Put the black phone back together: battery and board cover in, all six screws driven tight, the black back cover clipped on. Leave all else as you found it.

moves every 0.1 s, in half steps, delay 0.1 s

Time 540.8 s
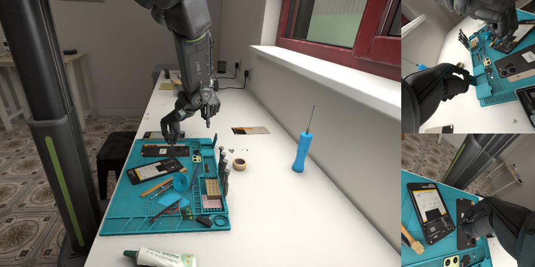C527 R478587411507600501406506533003t512532604i520547606m505548605r492534552l482534547e487480366 L506583447495600499462499592000t528435579i524411604m505467554r492468549l482469546e462491510

R499498504498380500500
R499498504498390500500e517518559
R499498506498400500500
R499500508500412500500
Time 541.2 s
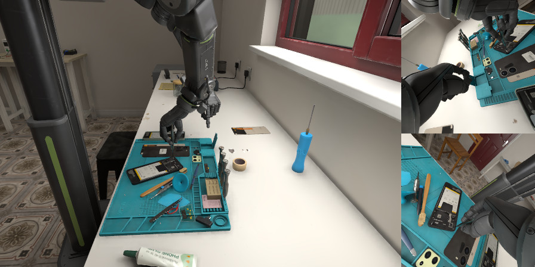C527 R479587411505600505405506471003t512532604i520547606m505548605r492534552l482534547e490483375 L506583447495600499462499592000t528435579i524411604m505467554r492468549l482469546e462491510

R497500506500422500500
R497500504500432500500
R497498504498440500500
R497498504498458500500
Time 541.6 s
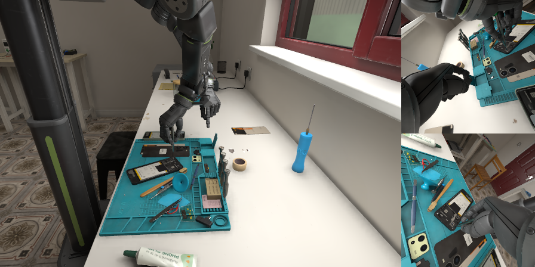C527 R479587412502600507424506435003t512532604i520547606m505548605r492534552l482534547e492484381 L506583447495600499462499592000t528435579i524411604m505467554r492468549l482469546e462491510

hold
hold
hold
hold
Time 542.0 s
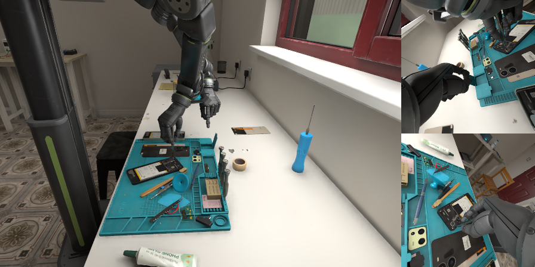C527 R479587412502600506431506428003t512532604i520547606m505548605r492534552l482534547e493484383 L506583447495600499462499592000t528435579i524411604m505467554r492468549l482469546e462491510

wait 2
R498500502
R498502502
R498504502
R498504502
R498504502
R498504502
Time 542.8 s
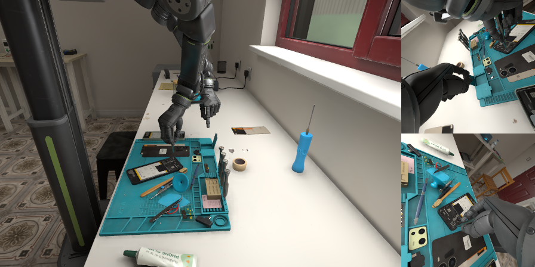C527 R479587412502600506431506428003t512532604i520547606m505548605r492534552l482534547e492484384 L506583447495600499462499592000t528435579i524411604m505467554r492468549l482469546e462491510

hold
hold
hold
hold
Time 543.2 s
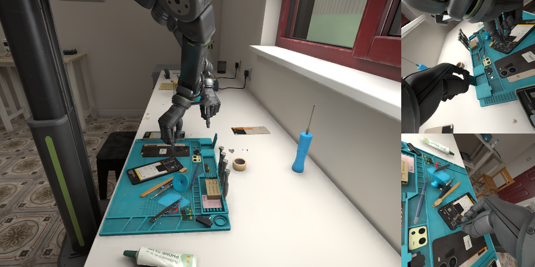C527 R479588412502600506431506428003t512532604i520547606m505548605r492534552l482534547e492485384 L506583447495600499462499592000t528435579i524411604m505467554r492468549l482469546e462491510

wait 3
R498500502
R498502502500502498500
R498502500500508498500
R498502500500516500500e501500496
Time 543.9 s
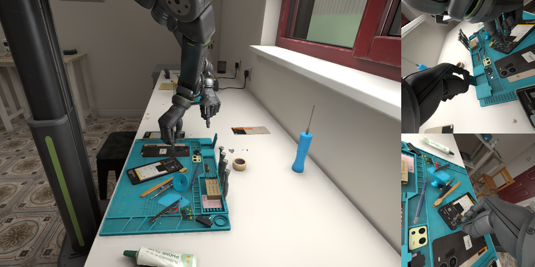C527 R479588412502600506430506429003t512532604i520547606m505548605r492534552l482534547e492485384 L506583447495600499462499592000t528435579i524411604m505467554r492468549l482469546e462491510

R498502500500530500500
R498502500500544500500
R498502500500560500500
R496502497500572500500
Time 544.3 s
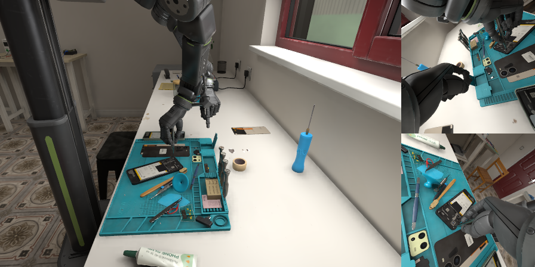C527 R479588412503600505417506444003t512532604i520546605m505548605r492534552l482534547e491485381 L505583447495600499462499592000t528435579i524411604m505467554r492468549l482469546e463491510

R498500498500578500500e483500455
R498500498500582500500
R498500500500584500500
R498500500500586500500
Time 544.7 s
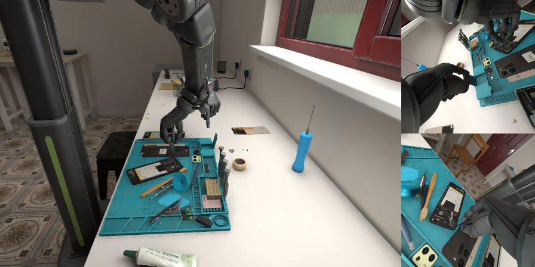C527 R479588412505600503401506485003t512531604i520546605m505548605r492534552l482534547e488485373 L506583447495600499462499592000t528435579i524411604m505467554r492468549l482469546e462491510

R498500500500586500500e474498447
R498500498500586498500
R496500499500586498500
R496500499500586500500
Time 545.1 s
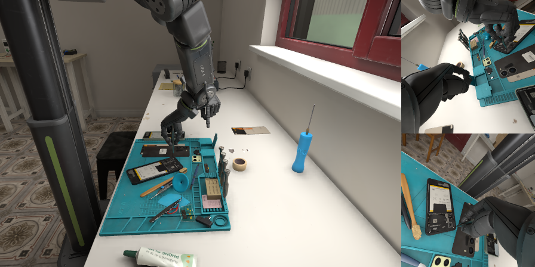C527 R479588411507600500405506531003t512531604i520546605m505548605r492534552l482534547e484485365 L506583446495600499462499592000t528435579i524411604m505467554r492468549l482469546e462491510

R496500499502586500500e471494453
R498500500502586500500
R498500500500586500500
R498500500500584500500
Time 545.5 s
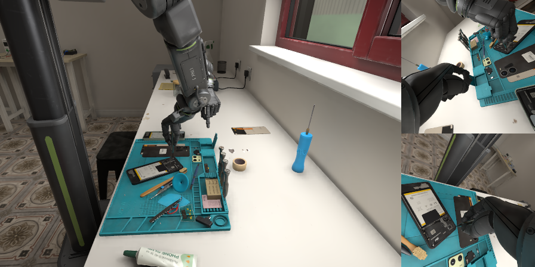C527 R478588411506600498430506571003t512531604i520546605m505548605r492534552l482534547e479483357 L506583446495600499462499592000t528435579i524411604m505467554r492468549l482469546e462491510

R496500499500582500500
R496500499500578498500
R496500501500568498500e492490485
R496500501502556500500
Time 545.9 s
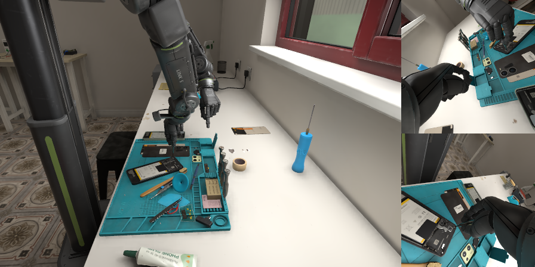C527 R478588411505600495466507594003t512531604i520546605m505548605r492534552l482534547e476482352 L505583446495600499462499592000t528435579i524411604m505467554r492468549l482469546e462491510

R495500503502542500500
R498500502500532500500
R497500504500526500500
R496500501500524500500
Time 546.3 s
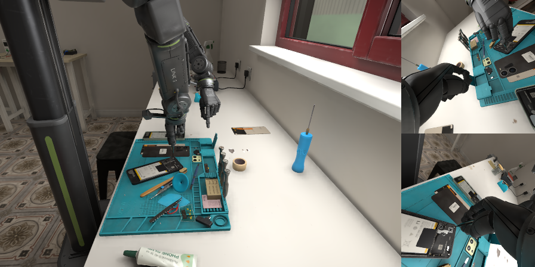C527 R478588411503600494486506599003t512531604i520546605m505548605r492534552l482534547e478480353 L505583446495600499462499592000t528435579i524411604m505467554r492468549l482469546e462491510

R495500503500522500500
R498500502500522500500e525486520
R498500502500522500500e516494515
R498500502500522500500e507498507
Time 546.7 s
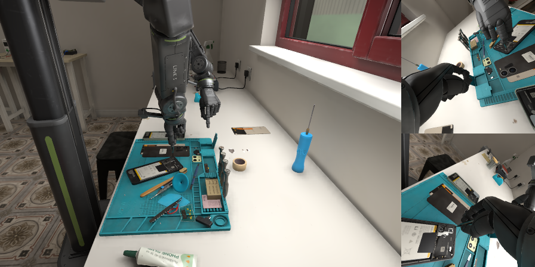C527 R478588411503600494498506600003t512531604i520546605m505548605r492534552l482534547e482478356 L505583446495600499462499592000t528435579i524411604m505467554r492468549l482469546e462491510

R496500501498524500500t502504500e502500502
R496500501498528500500
R498500502500534500500e491508494
R498500502500542500500e484510487
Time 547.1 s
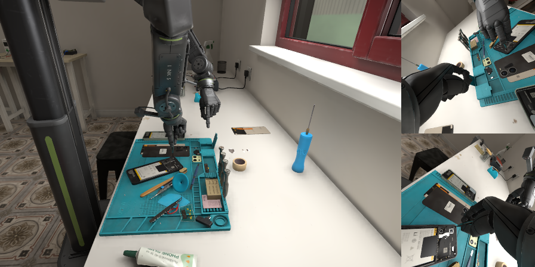C527 R478588411502600494513506599003t512531605i520546605m505548605r492534552l482534547e482478357 L505583447495600499462499592000t528435579i524411604m505467554r492468549l482469546e462491510

R498500502500548500500e477516482
R496500501498554498500
R496500499498558498500
R496500501500562500500
